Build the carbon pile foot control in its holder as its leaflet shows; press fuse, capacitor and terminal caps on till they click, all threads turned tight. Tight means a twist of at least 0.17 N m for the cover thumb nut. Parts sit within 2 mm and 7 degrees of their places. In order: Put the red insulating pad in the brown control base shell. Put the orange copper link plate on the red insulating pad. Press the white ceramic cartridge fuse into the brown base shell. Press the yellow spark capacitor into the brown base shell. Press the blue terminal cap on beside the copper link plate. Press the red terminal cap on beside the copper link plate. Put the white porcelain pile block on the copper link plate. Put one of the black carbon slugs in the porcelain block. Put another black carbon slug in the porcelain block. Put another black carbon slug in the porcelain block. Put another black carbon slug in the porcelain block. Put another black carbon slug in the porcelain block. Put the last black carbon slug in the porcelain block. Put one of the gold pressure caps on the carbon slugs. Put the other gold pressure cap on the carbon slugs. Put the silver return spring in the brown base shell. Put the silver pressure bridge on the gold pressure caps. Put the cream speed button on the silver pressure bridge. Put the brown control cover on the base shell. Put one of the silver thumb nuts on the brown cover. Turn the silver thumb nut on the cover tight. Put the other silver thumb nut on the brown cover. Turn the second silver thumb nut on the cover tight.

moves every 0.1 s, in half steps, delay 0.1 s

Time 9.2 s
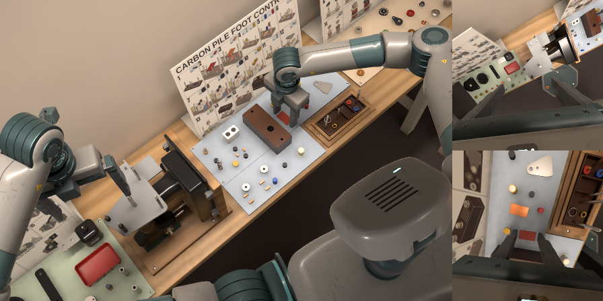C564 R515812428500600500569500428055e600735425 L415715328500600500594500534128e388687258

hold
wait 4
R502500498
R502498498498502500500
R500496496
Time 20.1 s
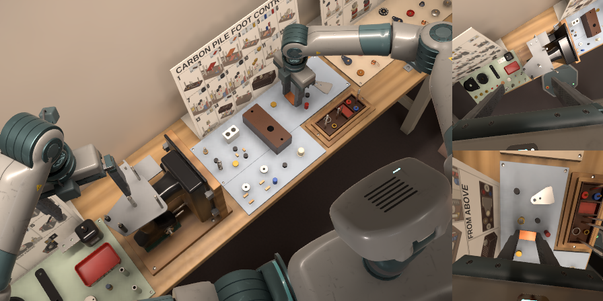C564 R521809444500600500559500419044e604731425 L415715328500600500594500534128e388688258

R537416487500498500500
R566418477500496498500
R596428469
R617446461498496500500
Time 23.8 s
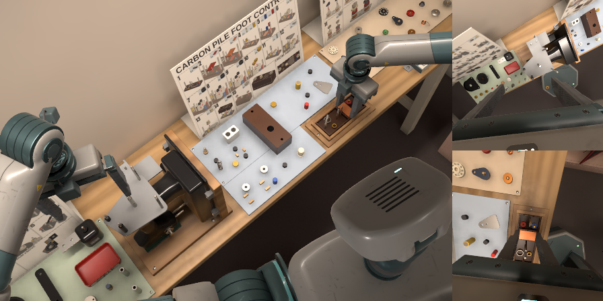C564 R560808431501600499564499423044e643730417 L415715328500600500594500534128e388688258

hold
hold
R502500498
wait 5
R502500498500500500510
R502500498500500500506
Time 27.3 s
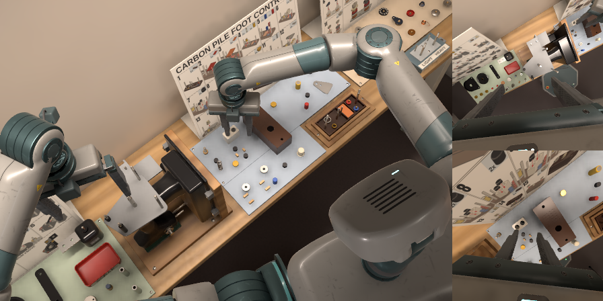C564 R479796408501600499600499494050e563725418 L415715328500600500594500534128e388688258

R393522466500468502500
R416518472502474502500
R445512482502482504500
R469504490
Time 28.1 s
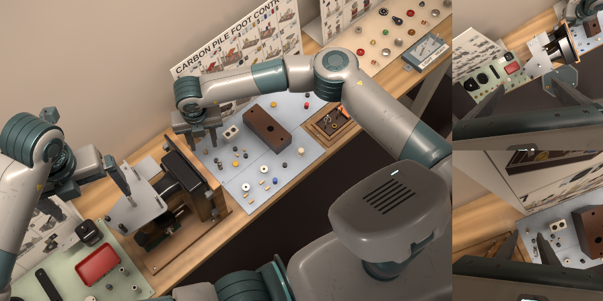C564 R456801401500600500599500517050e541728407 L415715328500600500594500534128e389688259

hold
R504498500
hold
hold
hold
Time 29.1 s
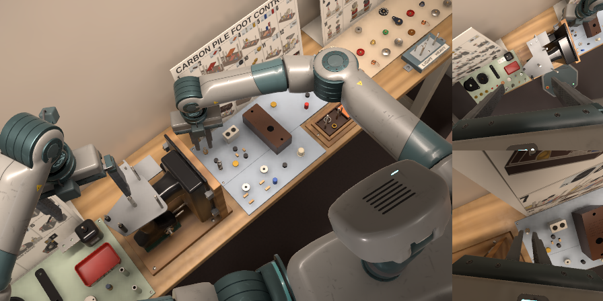C564 R456802401500600499599500517024e541728407 L415715328500600500594500534128e389688259

R504536498
R504528498
R502514500502500500500
hold
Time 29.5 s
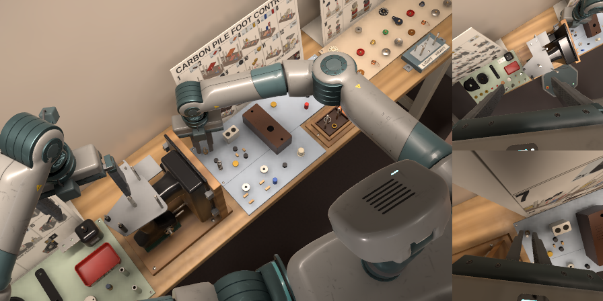C564 R456808401500600499599500517024e541732406 L415715328500600500594500534128e389688259

R502500498
hold
hold
hold
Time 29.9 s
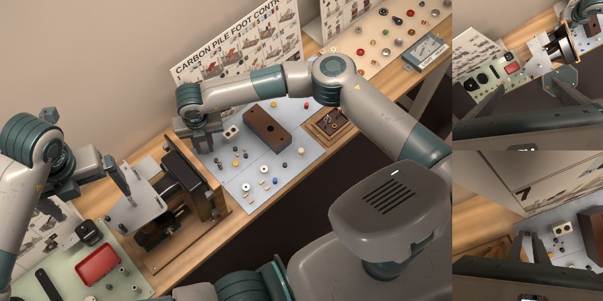C564 R456808401500600500599500517024e541732406 L415715328500600500594500534128e389688259

hold
R502498500500500500476
hold
hold
hold
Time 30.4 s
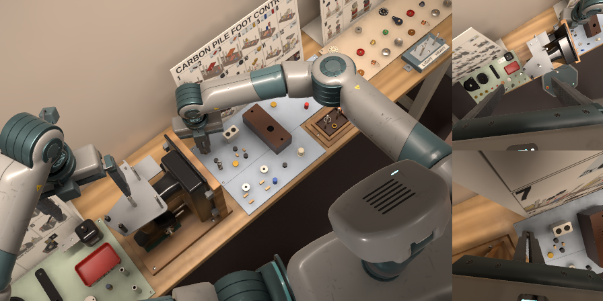C564 R456808401500600500599500517007e541732406 L415715328500600500594500534128e389688259

R502494498
R502486498
R506470500
R510446501500502500500
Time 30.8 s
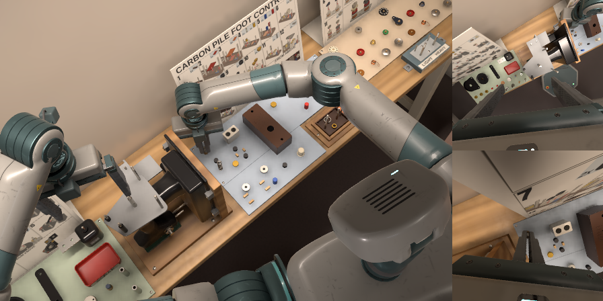C564 R456807401501600500599499517007e541732406 L415715328500600500594500534128e389688259

R526426504500508500500
R549414506500516500500
R575410510500524500500
R600414517498532500500
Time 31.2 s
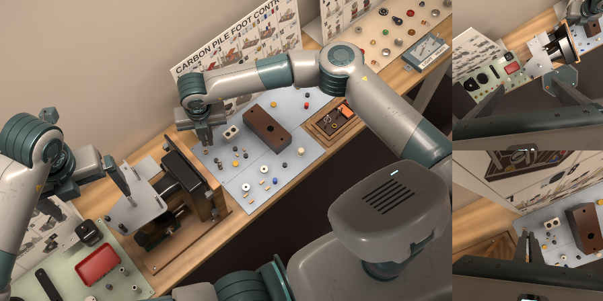C564 R461796402500600500599500512007e544726409 L415715328500600500594500534128e389688259

R616428521498536500500
R626452523498538500500
R630474522498540498500
R630488520498540498500
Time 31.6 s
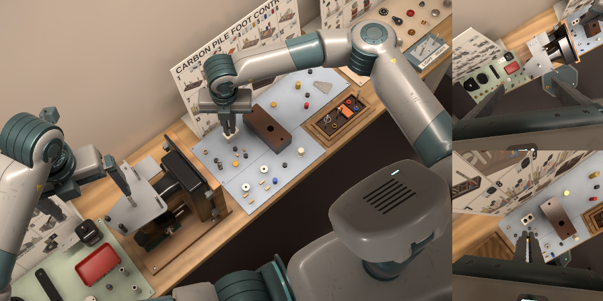C564 R479786406499600501600501492007e561719418 L415715328500600500594500534128e389688259

R630496520498540498500
R632498522500540498500
R632500522500540498500
R632500522500540498500
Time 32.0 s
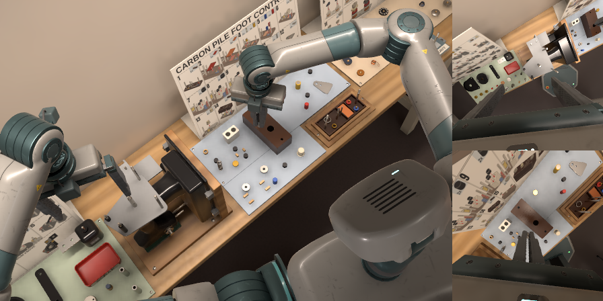C564 R502785410499600501595501468007e586718425 L415715328500600500594500534128e388688258

R632500522498540498500
R630498522498540498500
R630498522498540498500
R630498520500540500500
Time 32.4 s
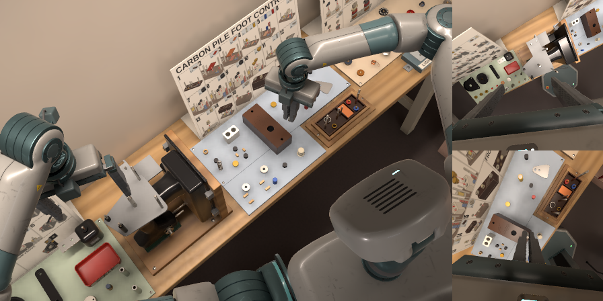C564 R523785414500600500585500447007e607719426 L415715328500600500594500534128e388688258

R630500520500540500500
R626500521500538500500
R612508520500534498500
R591520515500530498500
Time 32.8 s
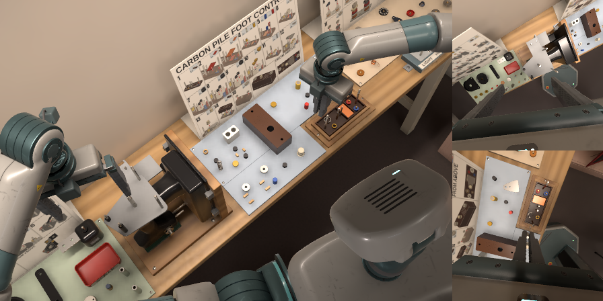C564 R542785417499600500572501430007e628720423 L415715328500600500594500534128e388688258

R565538509500522498500e561514483
R538558505 Le502494498
R520570503500506500500
R508572501
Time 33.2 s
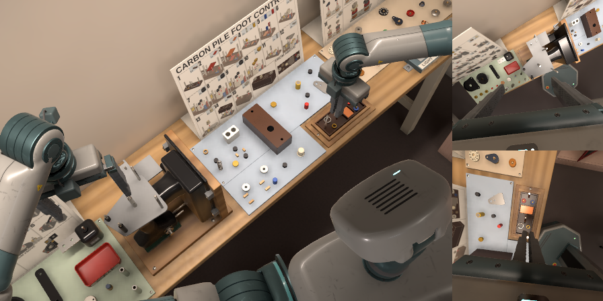C564 R550793419500600500565500424007e635723421 L415715328500600500594500534128e389688258

R504562500
R502544498
R502524498
hold
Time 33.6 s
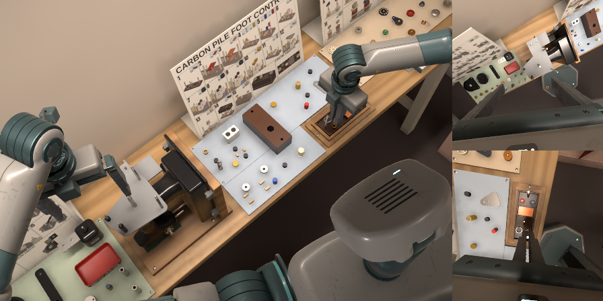C564 R551801419500600500564500423007e635727420 L415715328500600500594500534128e389688258

hold
hold
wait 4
R502502500
R502506498
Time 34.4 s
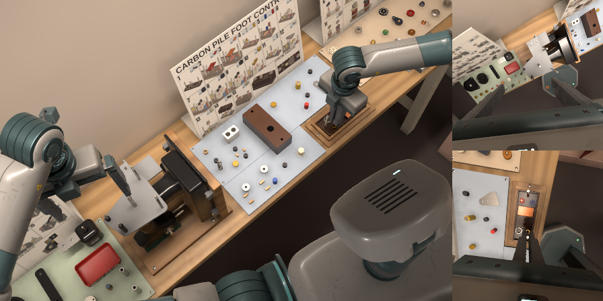C564 R551802419500600500564500423007e636728420 L415715328500600500594500534128e389688258

R502512498
R502516498
R502516498
R502512498
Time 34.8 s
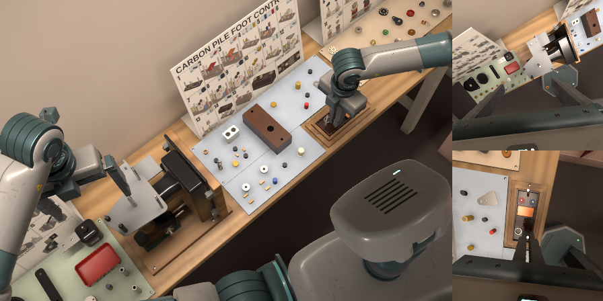C564 R551805418500600500564500423007e635730420 L415715328500600500594500534128e389688258

R502508500
hold
hold
hold
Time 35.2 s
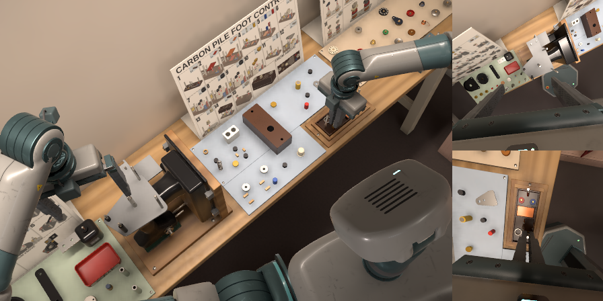C564 R551806419500600500564500423007e635730420 L415715328500600500594500534128e389688258

R502498498
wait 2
R502502500
R502504500
R502508500
R502508498
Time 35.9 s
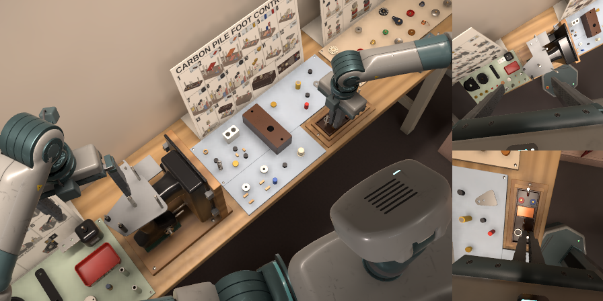C564 R551806419500600500564500423007e635731420 L415715328500600500594500534128e389688258

R502512498
R502514498
R502520498
R502524498
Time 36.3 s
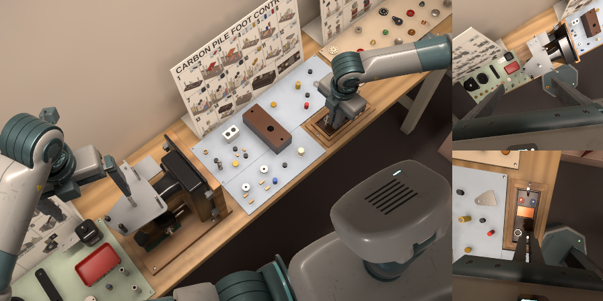C564 R551807419500600501564500423007e635731420 L415715328500600500594500534128e389688258

hold
hold
R502514500
R502506500
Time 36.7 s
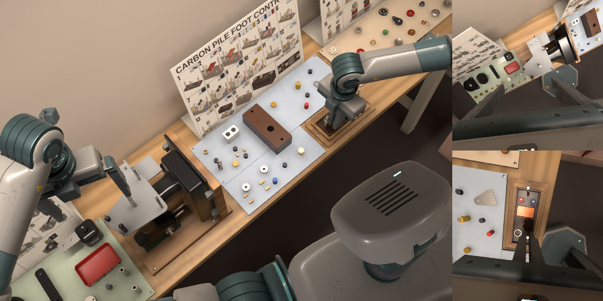C564 R551808419500600500564500423007e635732420 L415715328500600500594500534128e389688258

R502500500
R502498498
R502496498
hold
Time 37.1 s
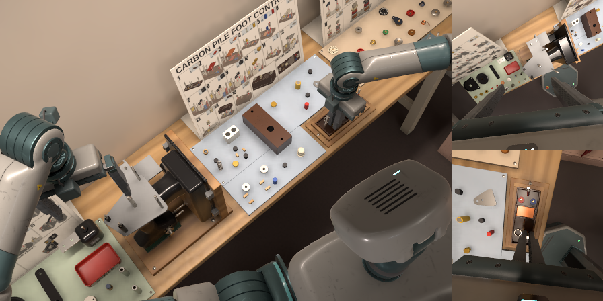C564 R551808419500600500564500423007e635732420 L415715328500600500594500534128e389688258

hold
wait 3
R502498500500500500510
R502498500500500500507
hold
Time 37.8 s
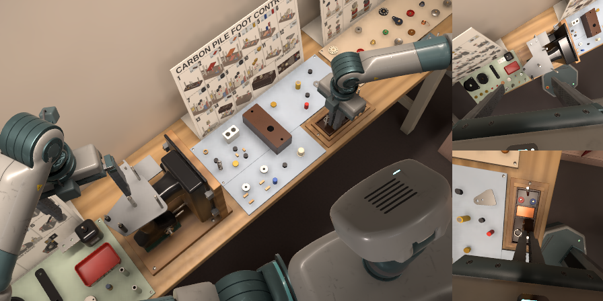C564 R551807418500600500564500423017e635732420 L415715328500600500594500534128e389688258

hold
hold
R502494500
R502490500
R502480498
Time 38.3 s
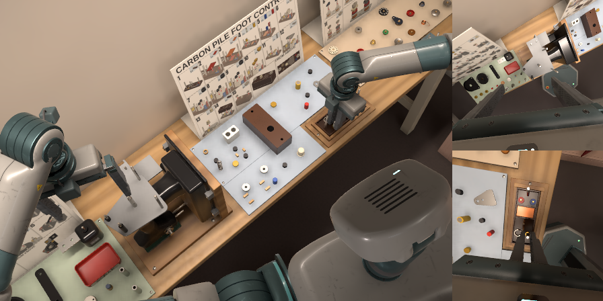C564 R551807419500600500564500423014e635731420 L415715328500600500594500534128e389688258

R504472498
R502472498
R502480500
R498488502
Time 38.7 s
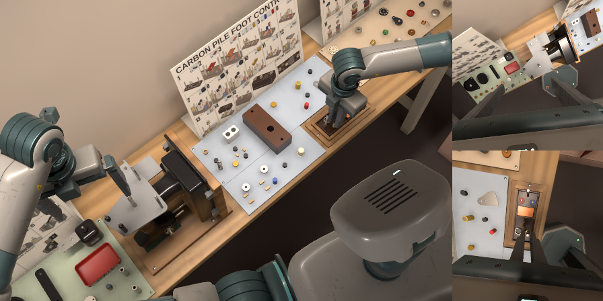C564 R551803419500600500564500423014e636729420 L415715328500600500594500534128e389688258

R495494508
R493496511
R493498513
R495500508
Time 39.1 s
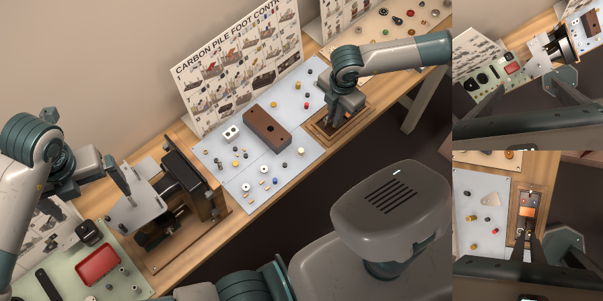C564 R550802420500600500564500423014e635729420 L415715328500600500594500534128e389688258

R496504504
R500508500
R502510500
R502512498
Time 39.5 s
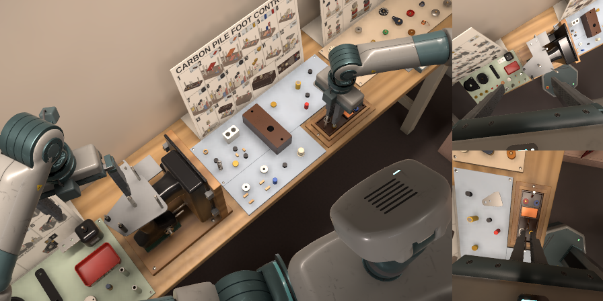C564 R549803421500600500564500423014e634729421 L415715328500600500594500534128e389688258

R502512498
R502516498
R502520498
hold
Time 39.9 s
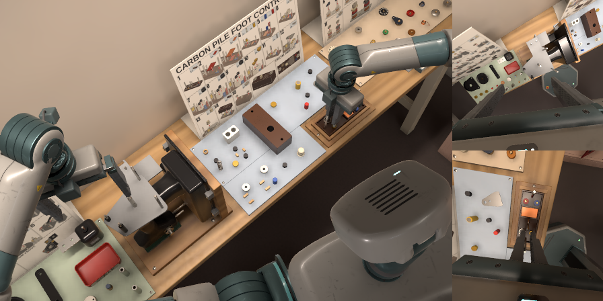C564 R549804421500600500564500424014e634730421 L415715328500600500594500534128e389688258

R502522498
hold
hold
R504516498
R504510498
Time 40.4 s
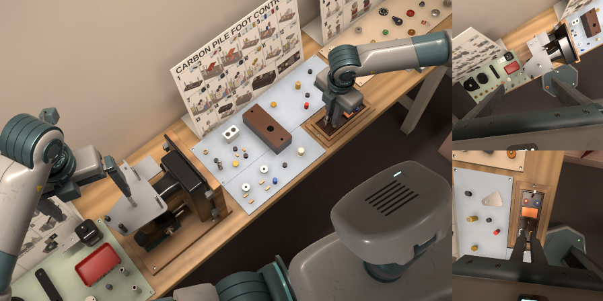C564 R549804421500600500564500424014e633730421 L415715328500600500594500534128e389688258

R504506498
R502502498
hold
R502502498
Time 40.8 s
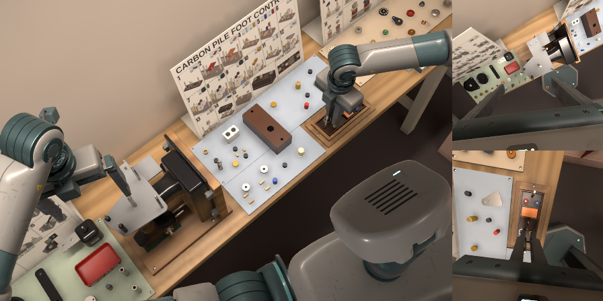C564 R549804421500600499564499424014e633730421 L415715328500600500594500534128e389688258

hold
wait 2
R502492498500500500514
R502482498
R500458502500498500500
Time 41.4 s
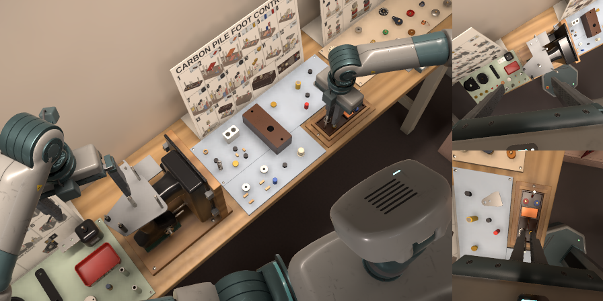C564 R549804421500600500564500424025e634730421 L415715328500600500594500534128e389688258

R495440508500490500500
R482440527500472500500
R468454549500452500500e463466513
R449474576500430500500
